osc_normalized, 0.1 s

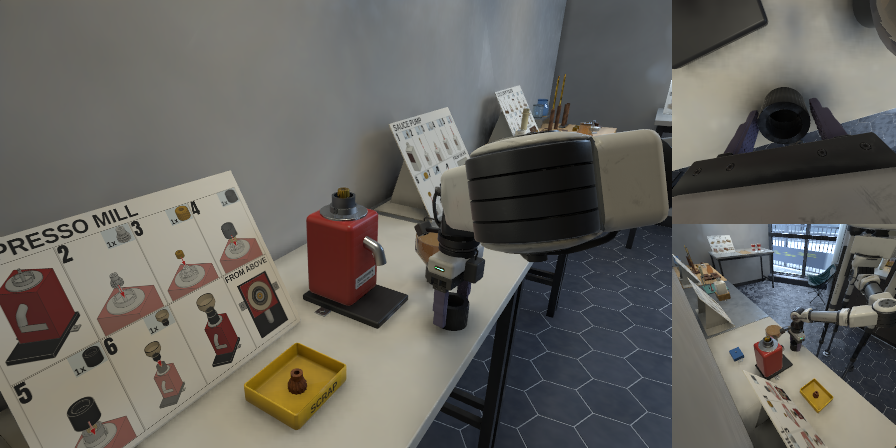R 635 -114 23, 0 0 -100, -30 -95 0, 69. Camera 524 583 471, 41 -83 -38, -90 -44 -1

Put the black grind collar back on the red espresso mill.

[0.000, 0.000, 0.000, 0.000, 0.000, 0.000, 0.10]
